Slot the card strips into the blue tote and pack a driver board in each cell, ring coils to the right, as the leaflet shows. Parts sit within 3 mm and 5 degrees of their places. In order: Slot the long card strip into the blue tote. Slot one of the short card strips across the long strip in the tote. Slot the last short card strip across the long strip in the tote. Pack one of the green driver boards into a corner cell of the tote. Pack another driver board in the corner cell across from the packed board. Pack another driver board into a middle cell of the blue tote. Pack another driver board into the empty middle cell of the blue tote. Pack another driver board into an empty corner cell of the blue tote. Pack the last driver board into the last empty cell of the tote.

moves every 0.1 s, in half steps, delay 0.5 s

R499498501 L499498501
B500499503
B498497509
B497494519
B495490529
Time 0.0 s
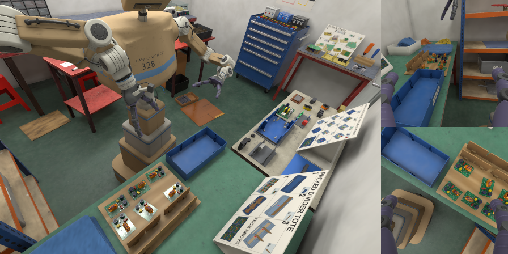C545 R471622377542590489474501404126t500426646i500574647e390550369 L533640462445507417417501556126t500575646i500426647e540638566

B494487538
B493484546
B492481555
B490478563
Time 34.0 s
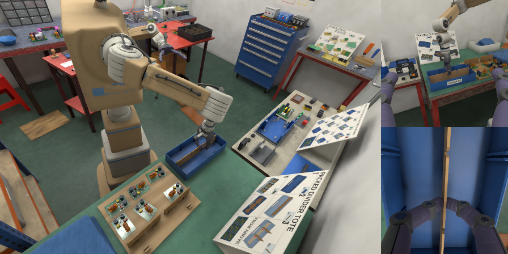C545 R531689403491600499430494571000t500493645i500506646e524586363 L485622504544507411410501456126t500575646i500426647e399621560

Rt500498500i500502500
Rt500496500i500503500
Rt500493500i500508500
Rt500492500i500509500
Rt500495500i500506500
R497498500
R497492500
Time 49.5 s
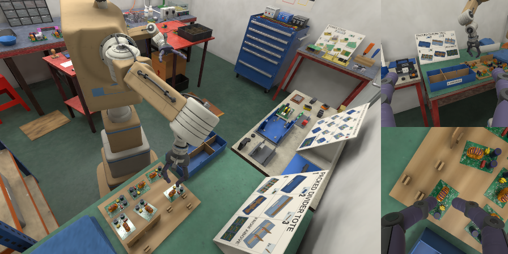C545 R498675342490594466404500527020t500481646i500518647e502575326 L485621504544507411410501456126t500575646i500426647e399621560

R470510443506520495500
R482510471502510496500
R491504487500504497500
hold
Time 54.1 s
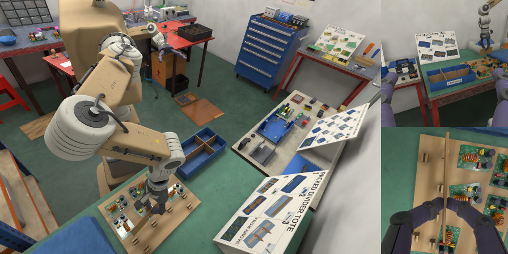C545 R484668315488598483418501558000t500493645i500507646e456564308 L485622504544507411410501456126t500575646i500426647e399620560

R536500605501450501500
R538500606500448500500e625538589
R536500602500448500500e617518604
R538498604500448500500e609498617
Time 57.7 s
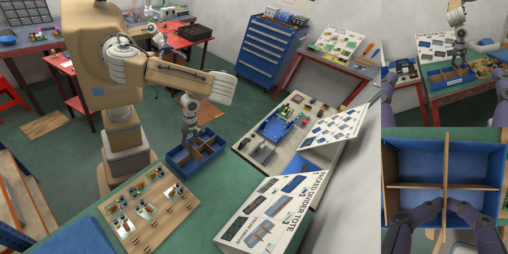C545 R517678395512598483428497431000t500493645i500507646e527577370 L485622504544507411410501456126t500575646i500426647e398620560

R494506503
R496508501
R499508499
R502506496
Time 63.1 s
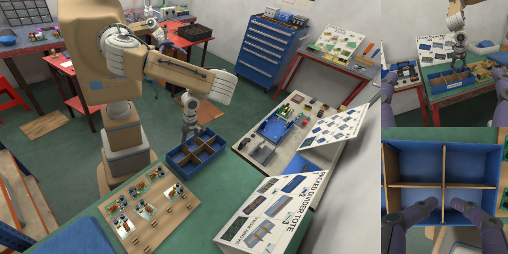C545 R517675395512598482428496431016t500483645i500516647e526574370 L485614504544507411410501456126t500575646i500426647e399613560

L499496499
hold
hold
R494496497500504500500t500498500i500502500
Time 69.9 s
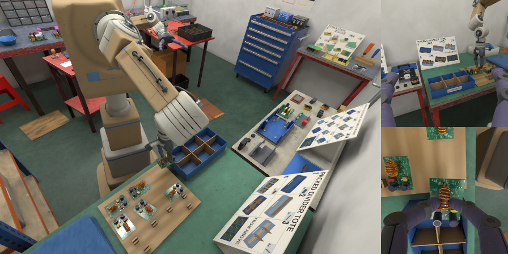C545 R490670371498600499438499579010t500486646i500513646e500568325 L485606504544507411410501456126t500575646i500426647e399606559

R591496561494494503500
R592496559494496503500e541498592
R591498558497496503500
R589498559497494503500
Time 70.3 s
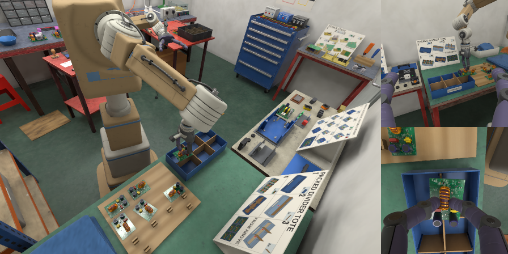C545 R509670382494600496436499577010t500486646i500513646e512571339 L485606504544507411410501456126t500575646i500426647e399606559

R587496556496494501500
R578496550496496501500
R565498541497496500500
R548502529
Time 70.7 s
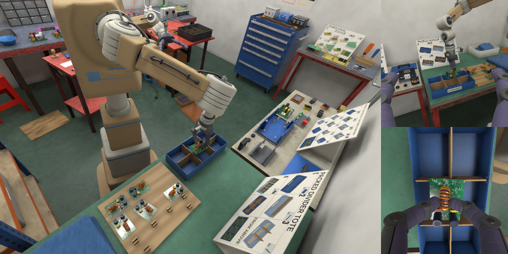C545 R529670395490599492433500574010t500486646i500513646e521572355 L485606504544507411410501456126t500575646i500426647e399606559

R532504517499498499500
R514502506
hold
hold
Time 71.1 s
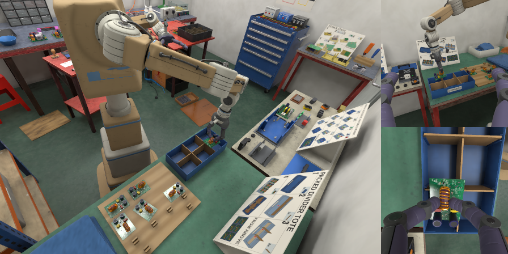C545 R546670406487599489431499572010t500486646i500513646e525572376 L485606504544507411410501456126t500575646i500426647e399606559

hold
hold
hold
hold
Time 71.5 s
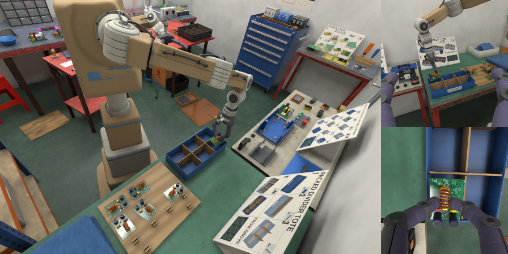C545 R552671409487599488430499571010t500486646i500513646e525574389 L485606504544507411410501456126t500575646i500426647e399606559

hold
R494510497
R494524497499500501500
R494538497497500503500
R496542498497498503500
R496546498497498503500e460552577
R497542500e451556571
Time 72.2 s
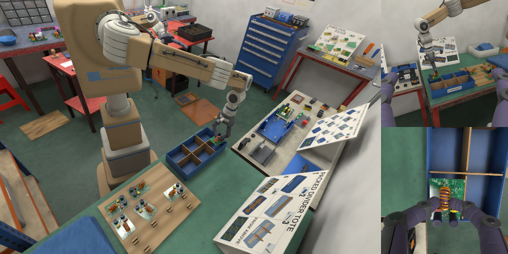C545 R552671409488599488430500571010t500486646i500513646e525574389 L485606504544507411410501456126t500575646i500426647e399606559

R499528501e464542544
R497516500e481524515
R496512496
R496510496
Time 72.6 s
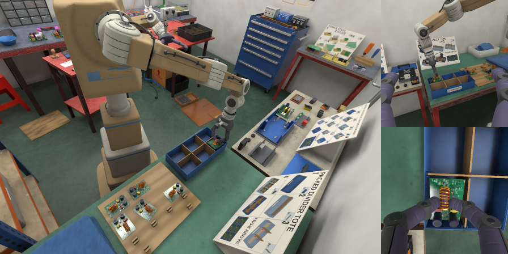C545 R552679409486598487430499571010t500486646i500513646e522580397 L485606504544507411410501456126t500575646i500426647e399606559

R496510496
R494508497
hold
R497498497t500511496i500483493
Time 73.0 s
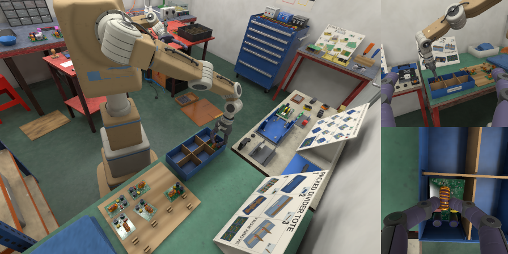C545 R552686409485598486429499571010t500486646i500513646e515588406 L485606504544507411410501456126t500575646i500426647e399606559

Rt500504499i500494498
Rt500499500i500501500
Rt500497500i500503500
Rt500496500i500504500
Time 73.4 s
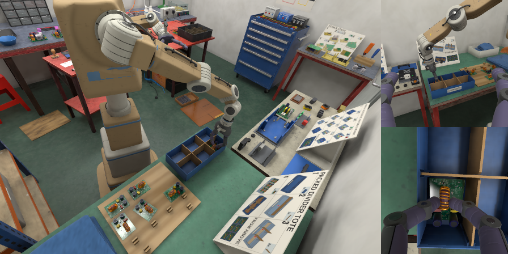C545 R552689409485598486429500571010t500486646i500513646e514590406 L485606504544507411410501456126t500575646i500426647e399606559

hold
Rt500497500
Rt500497500i500504500
R494496497t500496500i500505500
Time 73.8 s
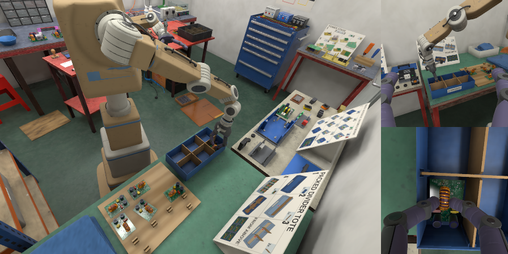C545 R552689409485598486429500571012t500485646i500514647e513591406 L485606504544507411410501456126t500575646i500426647e399606559

Ri500506500
R494494497i500506501
R494488497t500495501i500507502
R494482497i500508502
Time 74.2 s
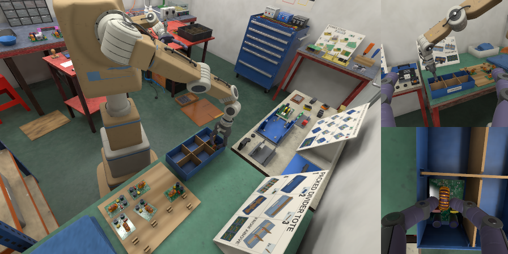C545 R552689409485598486429500571014t500484646i500514646e513591406 L485606504544507411410501456126t500575646i500426647e399606559

R494484497
Ri500505501
Rt500502500i500499500
Ri500497500
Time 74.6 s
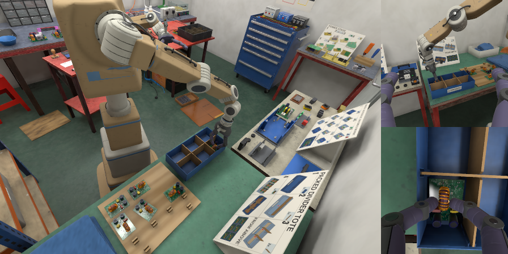C545 R552689409486598486429500571015t500483645i500514645e513590406 L485606504544507411410501456126t500575646i500426647e399606559

Ri500496499
Ri500498500
R493494495
R492492497i500501500
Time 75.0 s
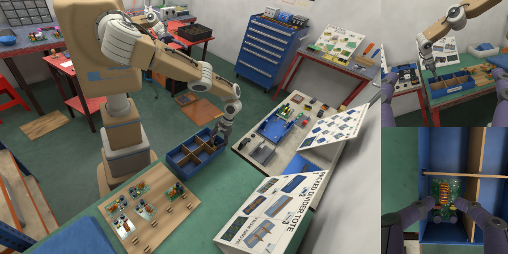C545 R552687409485598486429500571026t500479646i500521647e514589406 L485606504544507411410501456126t500575646i500426647e399606559

hold
Rt500499500
hold
hold
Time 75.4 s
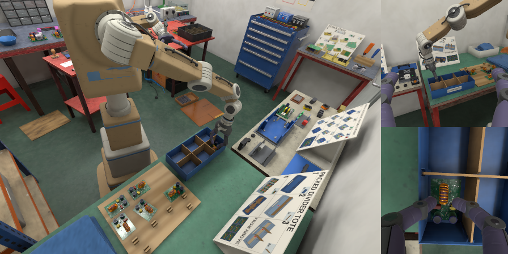C545 R552687409485598486429500571020t500481646i500518646e514589406 L485606504544507411410501456126t500575646i500426647e399606559

R496476496
R489462491500502500500
R480460481
R474466475500500500500
R479466471503498497500
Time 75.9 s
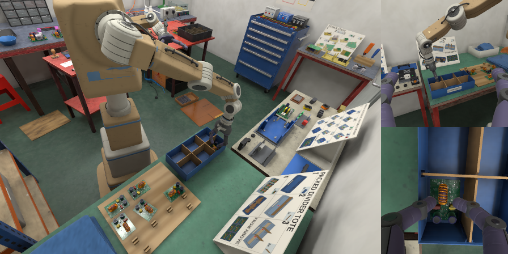C545 R552687409485598486429500571022t500480646i500519646e515588406 L485606504544507411410501456126t500575646i500426647e399606559

R475472469
R466478460504502499500t500498500i500502500
R445486437504502496500
R428494412506502495500
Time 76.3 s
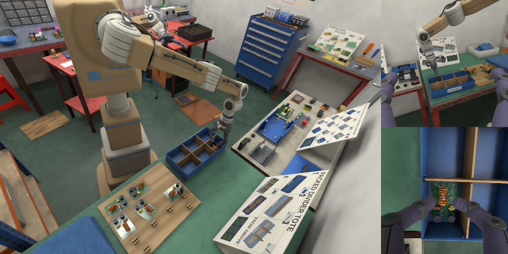C545 R550681407486598486430500571022t500480646i500519646e519584399 L485606504544507411410501456126t500575646i500426647e399606559

R421498402506502495500
R420498400504502496500
R420498400504502496500
R422498403506502495500
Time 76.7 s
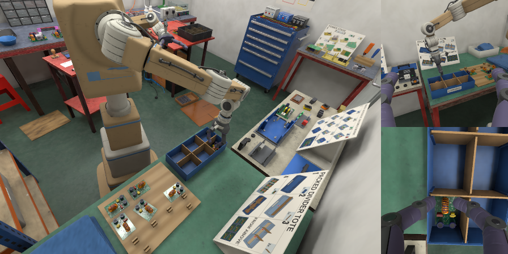C545 R545676400488599488430501571024t500479646i500520646e523580378 L485606504544507411410501456126t500575646i500426647e399606559

R421498402506504495500
R419498403506502495500
R420498400506502495500
R425498406506502495500
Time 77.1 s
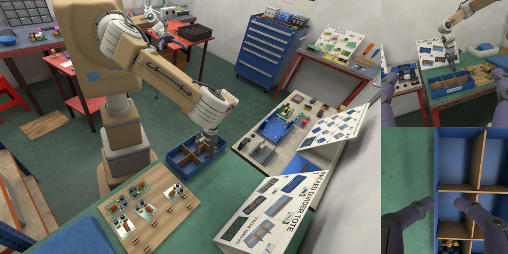C545 R529676380493599491431502572026t500478646i500521646e516578349 L485606504544507411410501456126t500575646i500426647e399606559

R430504415506502495500
R442510431504502496500
R460518450503502497500
R477520472503500497500
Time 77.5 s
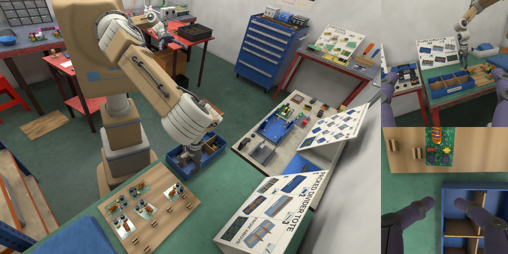C545 R513676360498600494432503573026t500478646i500521646e502571328 L485606504544507410410501456126t500575646i500426647e399606559

hold
hold
R497498500
R497498500
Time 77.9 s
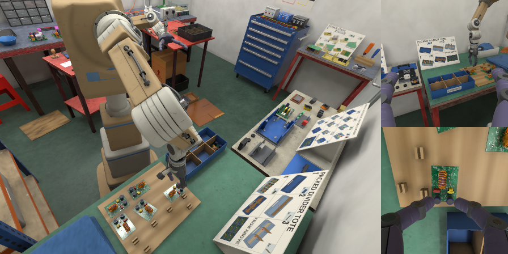C545 R500678344501600497433503574026t500478646i500521646e490561318 L485606504544507411410501456126t500575646i500426647e399606559

R497502500
R500516500
R501528499
R501534499
R500532500
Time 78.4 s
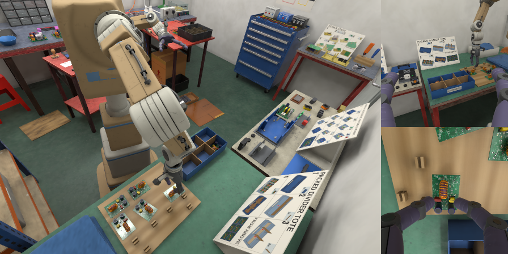C545 R499681342502600498433502574026t500478646i500521646e489561317 L485606504544507411410501456126t500575646i500426647e399606559

R499528501
R496520501
R497508500
hold
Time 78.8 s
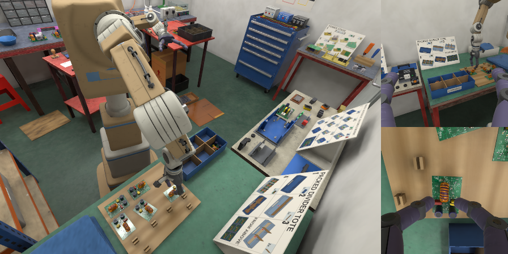C545 R499685341501600498433502574026t500478646i500521646e490564318 L485606504544507411410501456126t500575646i500426647e399606559

hold
Rt500504500i500496500
hold
Rt500504500i500496500
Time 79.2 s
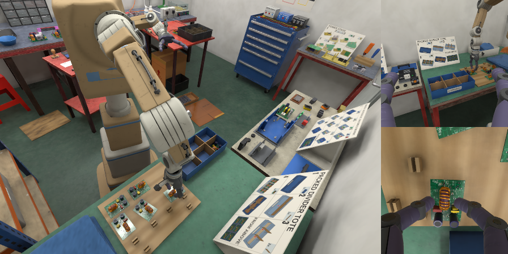C545 R499691342501600498433502574026t500478646i500521646e492569320 L485606504544507411410501456126t500575646i500426647e399606559

Rt500504500i500495500
Rt500504500
Rt500504500i500495500
Rt500502500i500499500
Rt500504498i500493497
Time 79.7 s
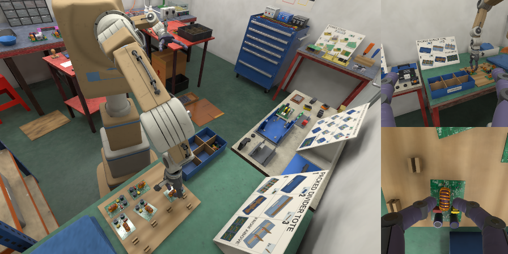C545 R499691341502600498433502574020t500482646i500518646e492569320 L485606504544507411410501456126t500575646i500426647e399606559

Rt500509496i500485493
Rt500514493i500478489
Ri500479490
hold
Rt500513495
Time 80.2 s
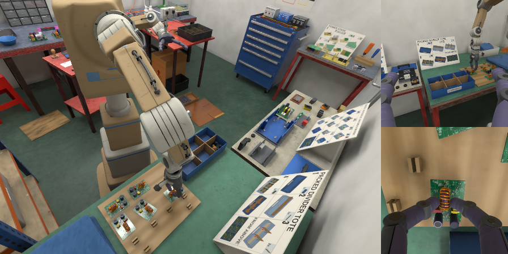C545 R499691341502600498433502574013t500485646i500515647e492569320 L485606504544507411410501456126t500575646i500426647e399606559

hold
hold
hold
hold
R500498503
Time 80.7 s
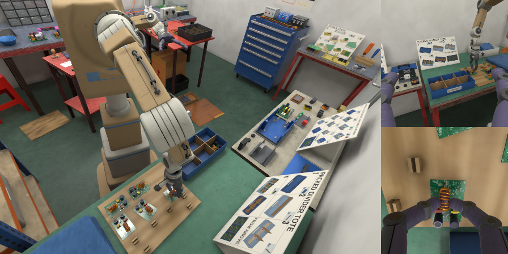C545 R499691341502600498433502574010t500486645i500513646e492569320 L485606504544507411410501456126t500575646i500426647e399606559

R501498504
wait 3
R497480500
R497460500
R499442501
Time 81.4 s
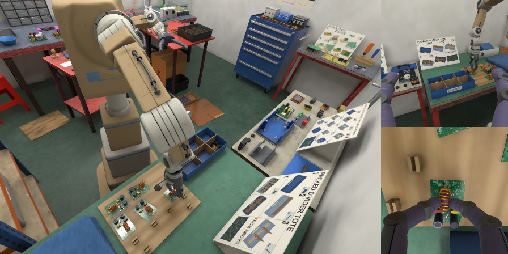C545 R500691342502600498433502574010t500487645i500513646e492569320 L485606504544507411410501456126t500575646i500426647e399606559

R499430501
R500426506
R504430516
R518448543499498501500
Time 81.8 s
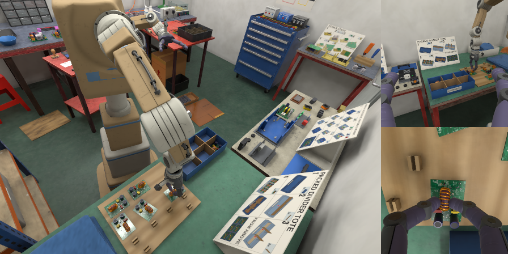C545 R500690342502600498433502574010t500487645i500513646e492568320 L485606504544507411410501456126t500575646i500426647e399606559

R534468572496498504500
R542488594494498505500
R545496600494500505500e577564557
R545498600496500504500
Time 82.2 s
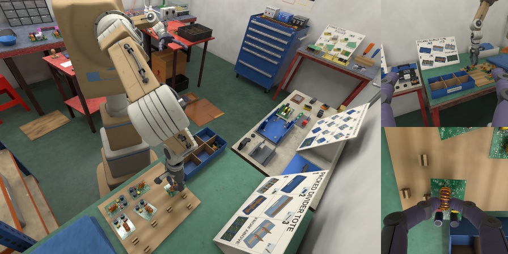C545 R500677342502600498433503574010t500486645i500513646e488559316 L485606504544507411410501456126t500575646i500426647e399606559

R546498601496498504500
R542498600494498505500
R542498602494498505500e573532604
R544498601496498504500e569510608
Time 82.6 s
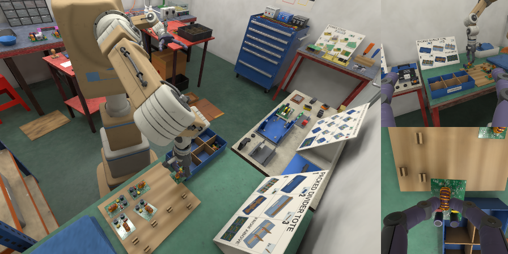C545 R506670355500600496432503573010t500487645i500513646e493563319 L485606504544507411410501456126t500575646i500426647e399606559

R544498598496500504500e563492613
R545496600496500504500e557482624
R546496601496498504500e544484628
R546496598494498503500e527494624
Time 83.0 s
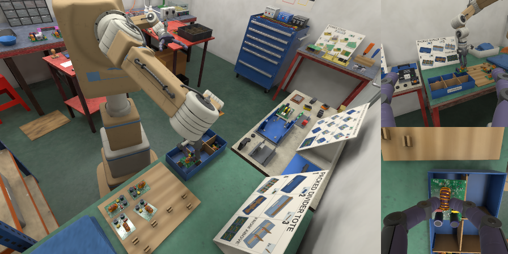C545 R516670375496600493431503573010t500486645i500513646e508574335 L485606504544507411410501456126t500575646i500426647e399606559

R542498597496498504500e515496627
R537498588497498503500e506488619
R532496574499498501500e498484607
R524500553e493492585
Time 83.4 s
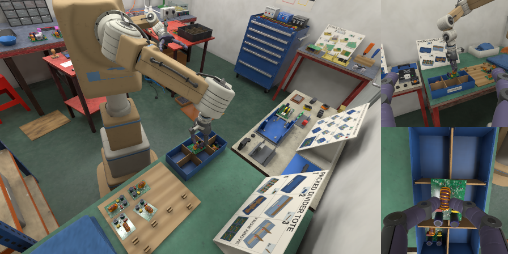C545 R525670395492599490431502572010t500486645i500513646e521574358 L485606504544507411410501456126t500575646i500426647e399606559

R516504532499500499500
R506502513
hold
hold
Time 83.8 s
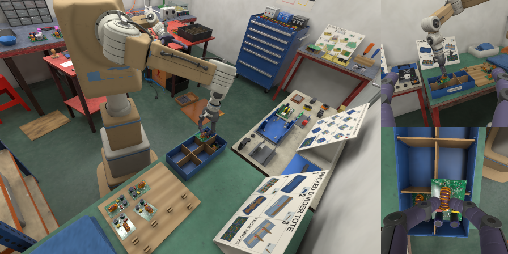C545 R535670415489598486430502571010t500486645i500513646e526572383 L485606504544507411410501456126t500575646i500426647e399606559

hold
hold
R496498496
hold
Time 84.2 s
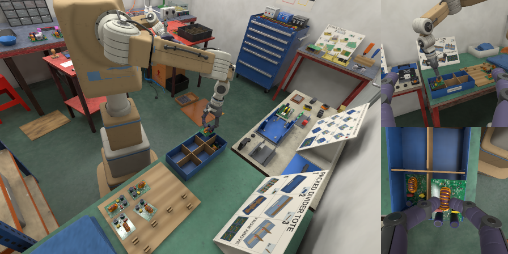C545 R539671423489598485430503571010t500486645i500513646e524571396 L485606504544507411410501456126t500575646i500426647e399606559

R497498494
hold
hold
hold
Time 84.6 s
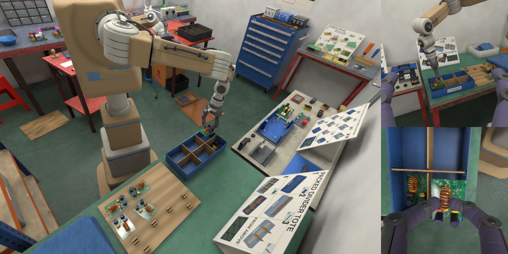C545 R539671423489598485430503571010t500486645i500513646e524571396 L485606504544507411410501456126t500575646i500426647e399606559

R494510497
R493522495499500499500
R493536495497500497500
R496542498499500496500
R496544498t500514494i500480492
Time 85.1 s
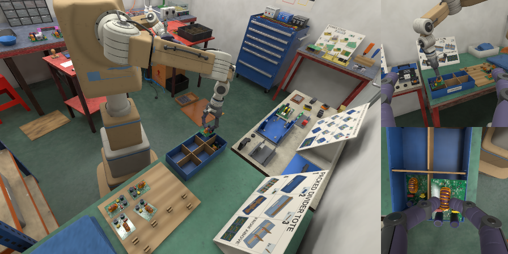C545 R539671423489598485430503571010t500486645i500513646e524571395 L485606504544507411410501456126t500575646i500426647e399606559

R499540499500498497500
R497530497
R499520499
R499512499
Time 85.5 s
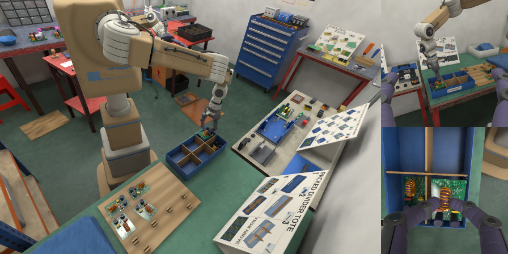C545 R538677422490598484430505571010t500486645i500513646e523574397 L485606504544507411410501456126t500575646i500426647e399606559

R497510497
R497510497
R499508499
R497504497
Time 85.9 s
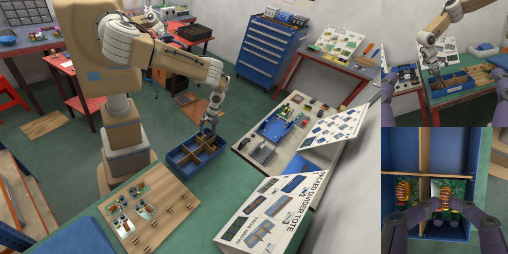C545 R538685422491598484429506570010t500487645i500513646e520580400 L485606504544507411410501456126t500575646i500426647e399606559

Rt500510495i500485493
Rt500504498i500495498
Rt500499500i500501500
Rt500497500i500503500
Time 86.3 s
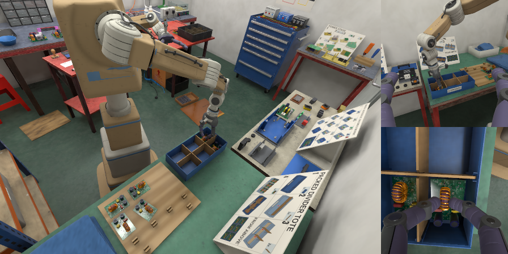C545 R538688423492598484429506570010t500487645i500513646e519583402 L485606504544507411410501456126t500575646i500426647e399606559

Rt500497500i500504500
hold
hold
Rt500498500i500505501
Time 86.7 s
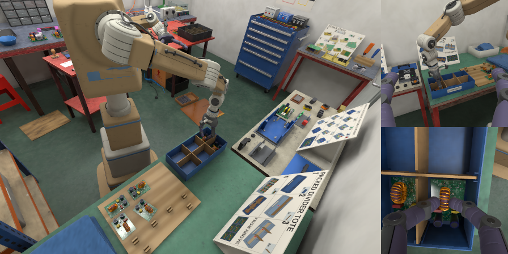C545 R538689422492598484429506570012t500485645i500514646e519583402 L485606504544507411410501456126t500575646i500426647e399606559

Ri500506501
R497488500
R497482500i500507501
R497484497t500501500i500507501
Rt500501500i500504501
Rt500500501i500500501
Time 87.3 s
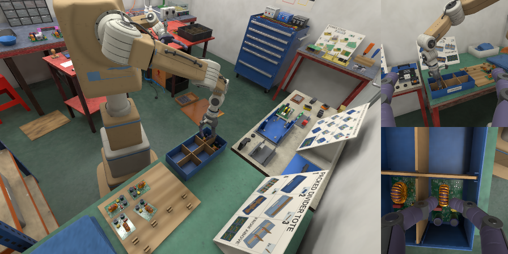C545 R538689422492598484429506570015t500483645i500514646e519583402 L485606504544507411410501456126t500575646i500426647e399606559

Ri500498500
R497494497
R497478497t500499500
R495458494500506500500
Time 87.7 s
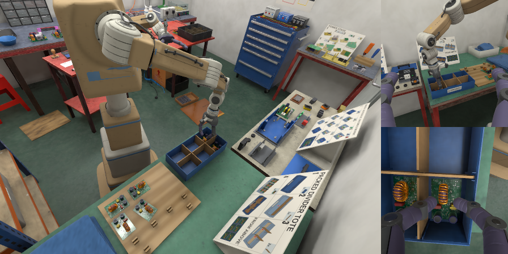C545 R538687422492598484429506570022t500482645i500521647e520582401 L485606504544507411410501456126t500575646i500426647e399606559

R477450478500528500500
R461454460501552499500t500498500i500501500
R450470445503564497500t500498500
R445484439503570497500
R439494436504572499500i500501500e496506404
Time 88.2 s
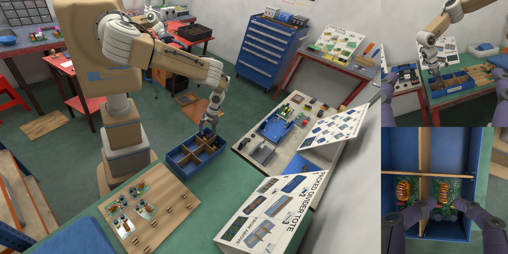C545 R538684423492598484429506571022t500481646i500520647e520581400 L485606504544507411410501456126t500575646i500426647e399606559

R440498441504570499500
R439498439501570499500
R439498439501572499500
R439498439501572499500
